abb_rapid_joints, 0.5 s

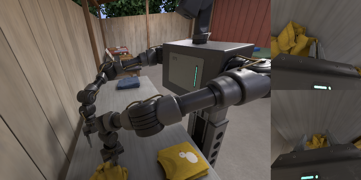R joints 80 24 -105 67 -52 17 45, 609 -151 76, -1 41 -91, -100 -4 0, 65. L joints 79 -12 -119 53 -62 7 76, 545 -19 20, 0 0 -100, -99 -11 0, 4. Torso joints 809. Base. Camera 570 452 680, -33 -83 -45, -91 41 -9
T_ROB_R: MoveAbsJ [80.1,23.7,-105.5,67.3,-51.6,16.5,44.8], vmax, fine, tool0;
T_ROB_R: g_MoveTo 65.1;
T_ROB_L: MoveAbsJ [78.9,-11.9,-119.1,53.1,-61.8,6.9,75.6], vmax, fine, tool0;
T_ROB_L: g_MoveTo 4.1;
Set_torso [809.5];
Set_base [0.0,0.0,0.0];

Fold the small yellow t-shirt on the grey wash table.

T_ROB_L: MoveAbsJ [80.4,-10.8,-117.5,56.6,-63.2,5.9,77.2], vmax, fine, tool0;
T_ROB_L: g_MoveTo 5.6;
